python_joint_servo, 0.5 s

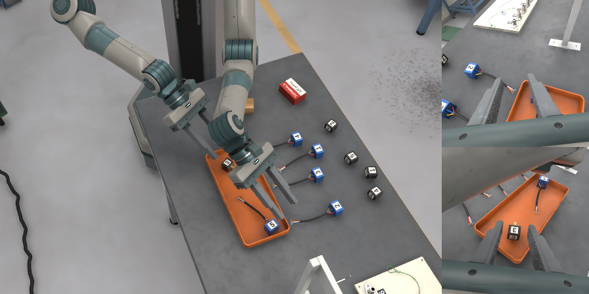R joints 53 -12 -83 65 -131 35 2, 558 405 78, 20 77 -61, 97 -25 0, 46. L joints 25 14 12 82 145 79 54, 657 632 80, 24 75 -62, 95 -30 0, 46. Torso joints 853. Camera 1205 690 1181, -50 -22 -84, -40 92 0
right.servo_j([0.923, -0.217, -1.457, 1.142, -2.284, 0.606, 0.038])
right.gripper.move(0.046)
left.servo_j([0.442, 0.245, 0.214, 1.436, 2.530, 1.385, 0.945])
left.gripper.move(0.046)
torso.move(0.853)

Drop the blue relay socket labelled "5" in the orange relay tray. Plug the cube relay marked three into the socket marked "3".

right.servo_j([0.923, -0.215, -1.457, 1.144, -2.284, 0.606, 0.038])
left.servo_j([0.528, 0.236, 0.282, 1.279, 2.317, 1.551, 1.205])
